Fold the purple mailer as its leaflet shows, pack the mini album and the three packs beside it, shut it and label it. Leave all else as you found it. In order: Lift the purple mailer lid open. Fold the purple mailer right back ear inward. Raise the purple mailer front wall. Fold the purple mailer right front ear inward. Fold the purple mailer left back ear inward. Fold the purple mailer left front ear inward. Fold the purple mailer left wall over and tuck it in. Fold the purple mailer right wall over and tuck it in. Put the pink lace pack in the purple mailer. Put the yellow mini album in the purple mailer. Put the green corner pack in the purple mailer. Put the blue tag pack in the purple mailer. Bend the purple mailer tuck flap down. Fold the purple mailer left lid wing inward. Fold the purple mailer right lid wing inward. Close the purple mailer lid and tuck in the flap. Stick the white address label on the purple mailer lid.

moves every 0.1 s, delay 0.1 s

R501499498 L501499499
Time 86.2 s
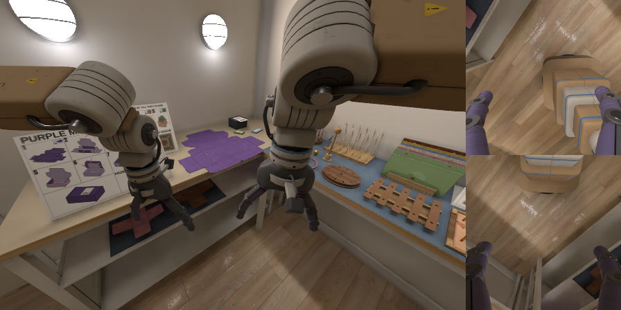C531 R523571301500600500402500519126t500426646i500574647e567499269 L457586311500600500598500481126t500575646i500426647e407510297 E511531

R501497498 L501496499
R501491498e498493500 L500490498e501492500
R501483499e498485499 L500482498e501484499
R501476498e498479498 L501476498e501479499
R501472498e496477496 L501472499e502476498
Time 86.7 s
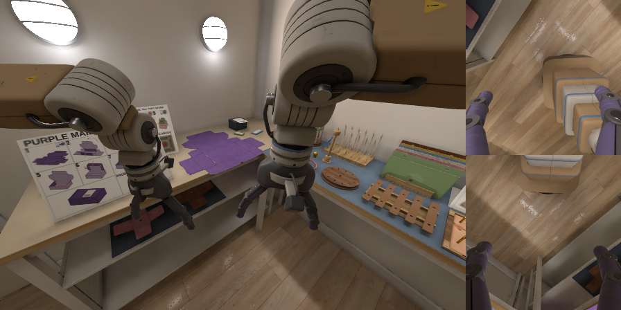C531 R524570301500600500402500519126t500426646i500574647e567499269 L457585311500600500598500481126t500575646i500426647e407509297 E511531

R501473499e496477497 L501473499e502477498
R500477499e497480499 L501477499e502479500
R500479499e498480500 L501478499e501480500
R501477499e499479499 L501477498e501479500
R501477498e499479499 L501477498e501478500
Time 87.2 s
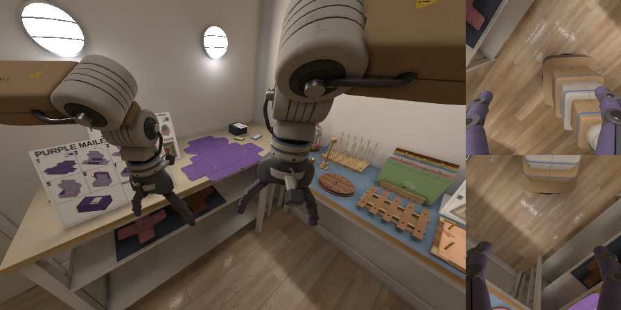C531 R524569303500600500402500519126t500426646i500574647e566499269 L458584313500600500598500481126t500575646i500426647e407510297 E511531

R501477498e499479500 L501477498e501479500
R501478498e499479500 L501477499e501479500
R501480499e500481501 L501480499e501480501
R501487499e501486503 L501487499e501485502
hold
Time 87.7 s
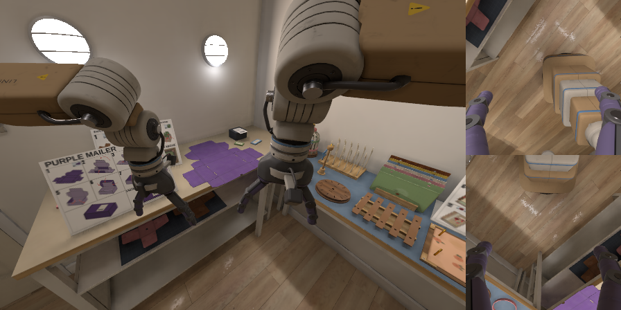C531 R524571304500600500402500519126t500426646i500574647e566499270 L458586314500600500598500481126t500575646i500426647e408510298 E511531

hold
hold
R501498498
hold
hold
B502498503
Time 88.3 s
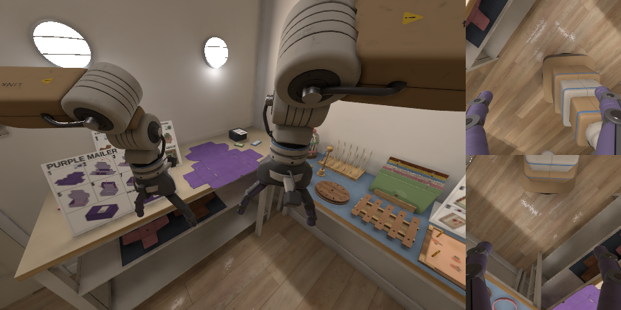C531 R524571304500600500402500519126t500426646i500574647e566499270 L458586314500600500598500481126t500575646i500426647e408510298 E511531

B506495508
B510491513
B514488518
B518486523
L500498498 B522483528
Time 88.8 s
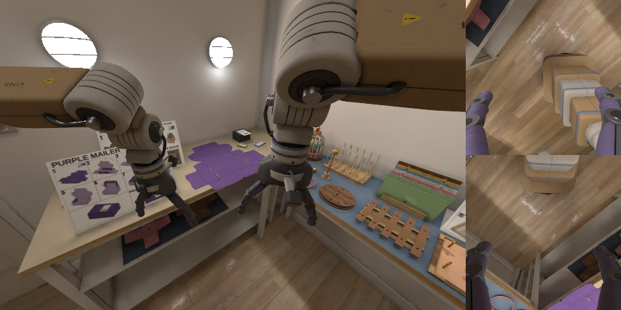C531 R524571304500600500402500519126t500426646i500574647e566500271 L458586314500600500598500481126t500575646i500426647e408510299 E511531

B525480532
B528477537
B532474541
B535472544
B539469549
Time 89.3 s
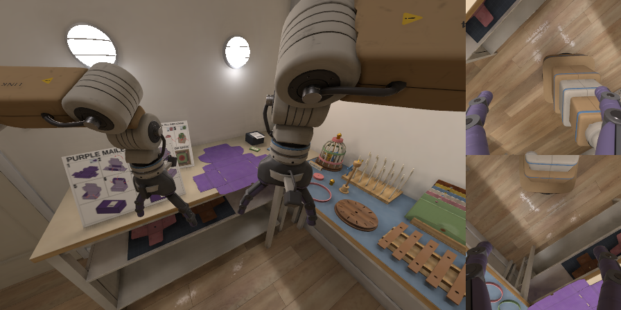C531 R524571304500600500402500519126t500426646i500574647e566500271 L458586314500600500598500481126t500575646i500426647e408510299 E511531

B541468553
B544466556
B545465557
B547463559
B550462562
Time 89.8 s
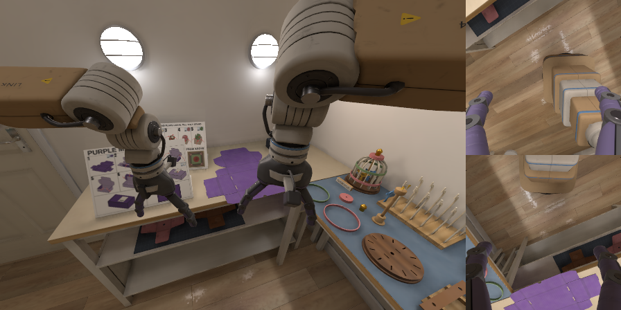C531 R524571304500600500402500519126t500426646i500574647e565500267 L458586314500600500598500481126t500575646i500426647e407510299 E511531

B550461563
B551461564
B551461564
B552461565
B552461565
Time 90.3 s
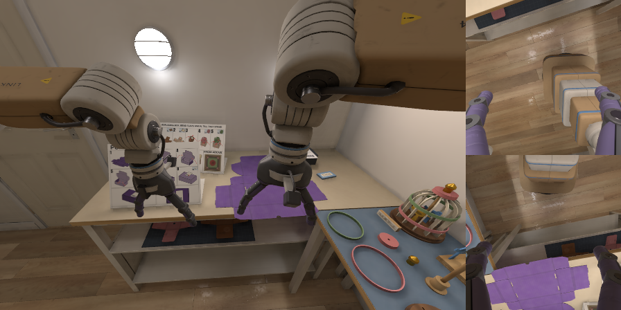C531 R524571304500600500402500519126t500426646i500574647e566500270 L458586314500600500598500481126t500575646i500426647e408510299 E511531

B550461563
B551461564
B550462563
B548463560
B546464558
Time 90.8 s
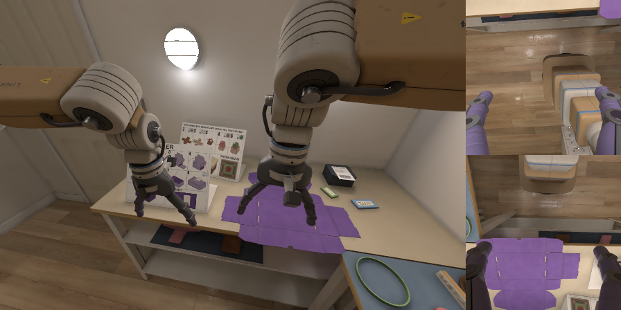C531 R524571304500600500402500519126t500426646i500574647e566499270 L458586314500600500598500481126t500575646i500426647e407510298 E511531

B544466556
B541468553
B539469550
B535472544
B533474542
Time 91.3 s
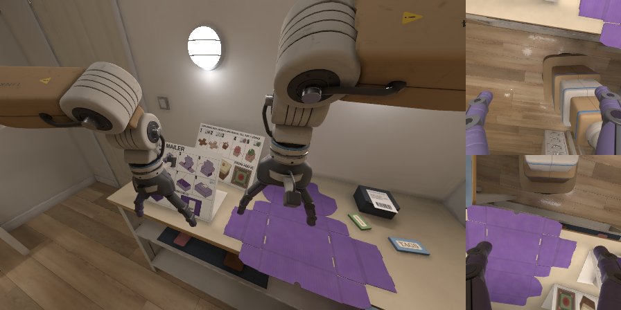C531 R524571304500600500402500519126t500426646i500574647e565499268 L458586314500600500598500481126t500575646i500426647e407510298 E511531

B529477537
B526479533
B522482529
B519485524
B515488519
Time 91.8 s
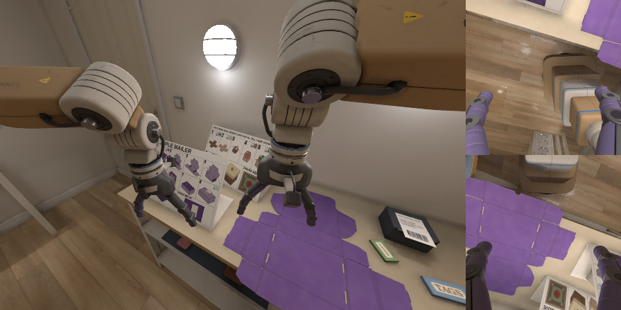C531 R524571304500600500402500519126t500426646i500574647e565499269 L458586313500600500598500481126t500575646i500426647e407510298 E511531

B510491513
B506494509
hold
hold
hold
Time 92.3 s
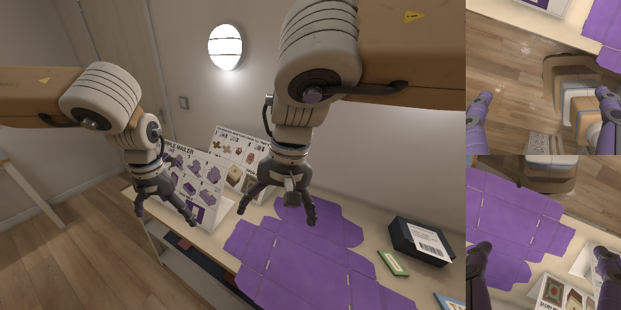C531 R524571304500600500402500519126t500426646i500574647e566499270 L458586314500600500598500481126t500575646i500426647e407510298 E511531

E495508
E482530
E466556
E457571
E462564
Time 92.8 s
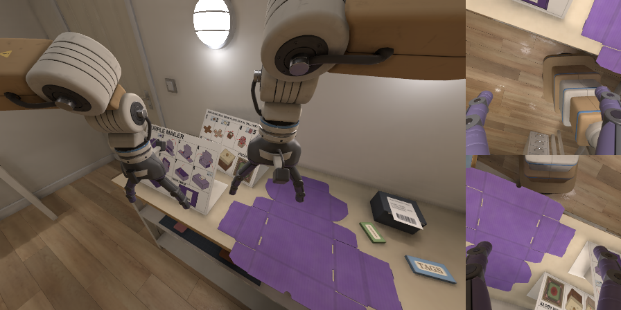C543 R514566308500600500400500506126t500426646i500574647e560495280 L447581309500600500600500494126t500575646i500426647e399505287 E503543

hold
hold
hold
hold
hold
hold
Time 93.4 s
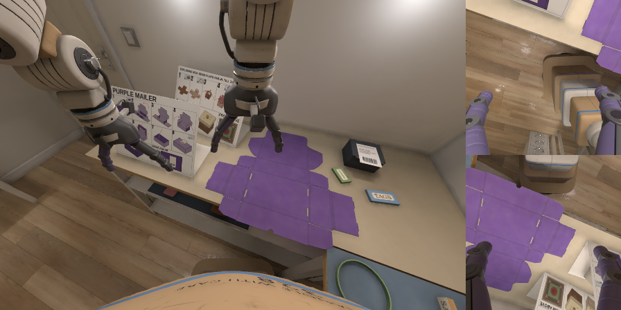C549 R509564310500600500400500500126t500426646i500574647e557492284 L442579307500600500600500500126t500575646i500426647e396503282 E500549

hold
R514505503502502504500t500510500i500490500e524501506 L511504498499495497500t500489500i500511500e502502502
R528512509503504509500t500512500i500488500e551503511 L522511497498489493500t500488500i500512500e503503504
R544520514504506514500t500511500i500489500e577514514 L534517497496484489500t500489500i500511500e503506506
R552524517505507517500t500508499i500490499e587526510 L540521497495481486500t500493499i500503499e500514509
R554526518506508518500t500506500i500489500e588535501 L541522497495480485500t500495500i500504500e497524512
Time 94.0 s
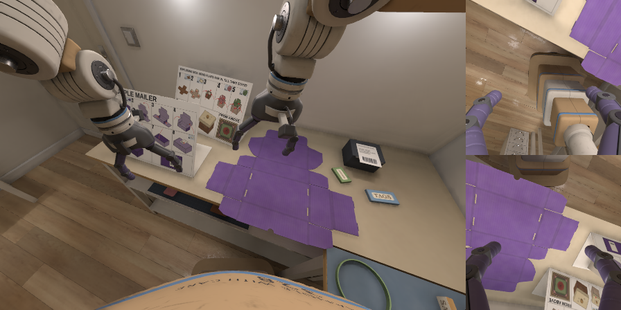C549 R524572316483598506402483507103t500440646i500560647e585498289 L454586306514599496597487521105t500561646i500439647e397505285 E500549

R555526519506509518500t500505500i500489500e585541489 L540523495496479485500t500503501i500505501e496533514
R555526519506509518500t500506500i500488500e579544478 L540523495496479485500t500495502i500519501e497535514
R556527519506508518500t500507500i500489500 L541524495495479484500t500501500i500504500e499534512
R556527519506508518500t500508500i500496500 L542523496495479484500t500487500i500516500e500533511
R555527519506509518500t500508500i500496500 L541523496496479484500t500501499i500492499
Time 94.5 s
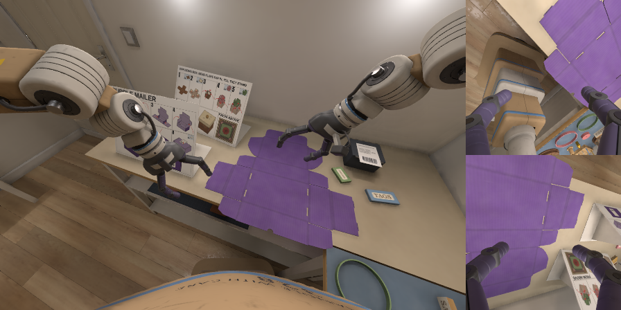C549 R551586327454587520415451517077t500450646i500544647e624520276 L476598304540592498576468556089t500556647i500451648e397521291 E500549

R554527519506509518500t500508500i500497500 L540523496496479485500t500502499
R554527520506509518500t500498500i500495500 L541523495496478485500i500489499
R554527520507509519500t500506500i500482498 L541523495496478484500
R554527520507509518500t500502500i500499500 L540523496496479484500
R554528520507509518500i500504500 L540524496495479485500
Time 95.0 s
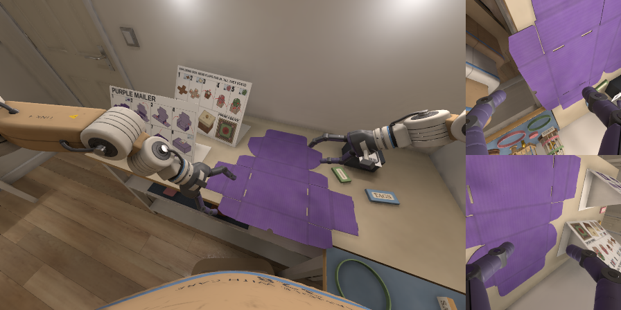C549 R581601339432562539441422522060t500458646i500534646e638538258 L500612303563577511537458583099t500558646i500443647e401541296 E500549

R553528521507509518500t500501500 L541525496495478485500
R553527520507509519500 L541524495496478484500
R550525519506509518500 L539523495497479485500e520555490
R542522516505508515500 L533520496497482487500
R531518511505506511500 L527516496497485489500
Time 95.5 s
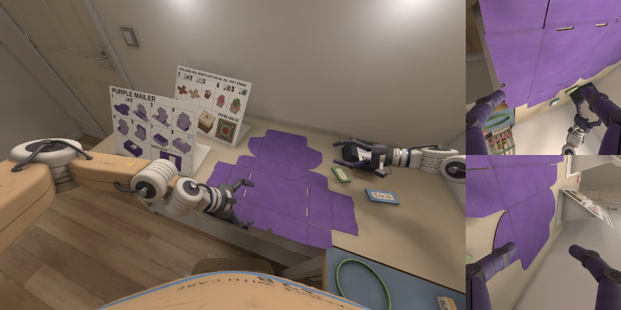C549 R605613349424539553467408521065t500459646i500541647e635555261 L519622302572564527499461592099t500558646i500443647e412567294 E500549

R515510505503504507500 L514509497499491493500
L504503498
hold
hold
R498498500
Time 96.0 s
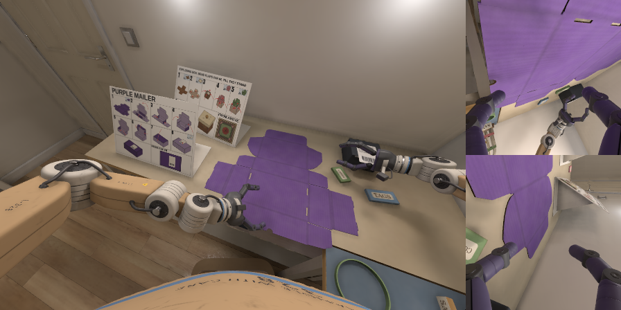C549 R610616351424533556474405519065t500459646i500541647e631562263 L523625301573560532490462592099t500558646i500443647e414574291 E500549

hold
L499498499
hold
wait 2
R497501499 L498507500
R495505500 L497516501
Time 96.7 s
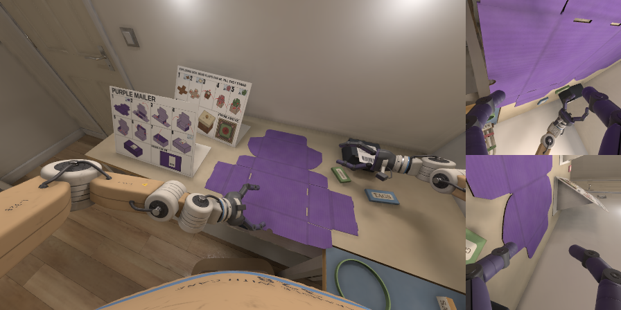C549 R609617351424532556474405519065t500459646i500541647e631562264 L523626302573560533490462592099t500558646i500443647e414575291 E500549

R493507500 L498518501
R492508501 L498515500
R493507501 L499511499500500500500
R494506500 L499510499
R497503500
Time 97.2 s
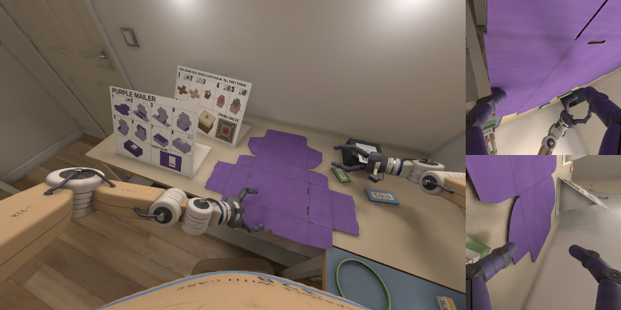C549 R607621352424532556474405519065t500459646i500541647e629566266 L522633302574559532490463592097t500558646i500445646e414578288 E500549

L499505501i500497500
R498498499
Li500497500
Li500497500
R499498499
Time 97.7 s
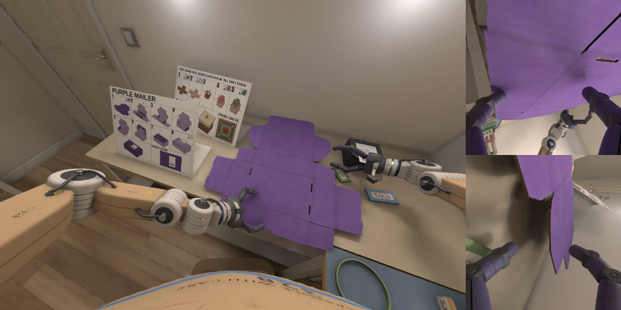C549 R606622352424532556474405519065t500459646i500541647e628566266 L522634302574560532490464593098t500558646i500444646e414579288 E500549

hold
Li500496501
R492499501
R479500505
R468501509 Li500495500
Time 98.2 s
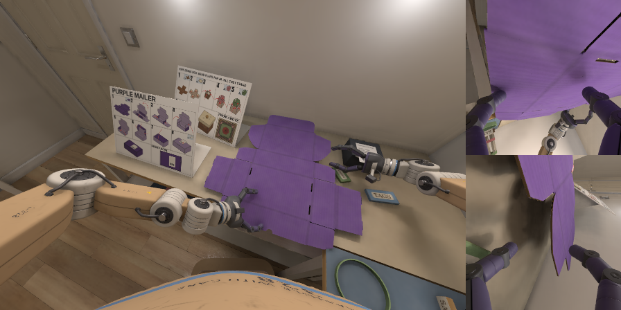C549 R603622353424532556474405519065t500459646i500541647e628566266 L522634302574560531490464593098t500558646i500444647e414579288 E500549

R462502511 Li500495499
R462503511
R468502509 Li500495499
R473501507 L500496501501499501500
R476501506 L501486503500498500500i500495499
